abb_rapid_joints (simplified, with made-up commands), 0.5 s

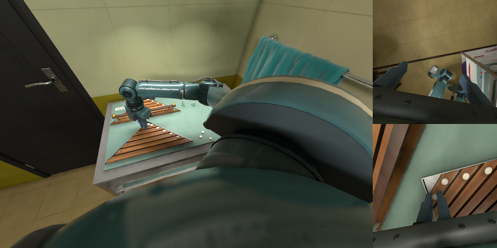R joints 58 43 -64 89 67 -93 -58, 499 -245 38, 1 0 -100, -99 -15 -1, 11. L joints 98 97 -78 121 -81 106 -123, 300 436 238, 1 0 -100, 52 -85 1, 110. Torso joints 267. Base. Head -51 48. Camera 75 -60 505, 42 -52 -74, -78 -63 0
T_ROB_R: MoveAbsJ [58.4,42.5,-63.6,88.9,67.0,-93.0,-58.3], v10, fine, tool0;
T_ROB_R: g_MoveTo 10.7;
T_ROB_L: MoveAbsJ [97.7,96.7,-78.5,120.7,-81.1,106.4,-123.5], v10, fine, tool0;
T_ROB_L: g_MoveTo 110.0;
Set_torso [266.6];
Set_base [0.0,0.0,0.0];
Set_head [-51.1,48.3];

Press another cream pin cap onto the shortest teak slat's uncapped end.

T_ROB_R: MoveAbsJ [56.8,41.8,-64.5,86.9,66.0,-90.7,-59.2], v30, fine, tool0;
T_ROB_R: g_MoveTo 0.0;
T_ROB_L: MoveAbsJ [97.7,95.9,-78.4,120.2,-81.1,106.8,-123.2], v10, fine, tool0;
Set_torso [264.7];
Set_base [0.1,0.2,0.0];
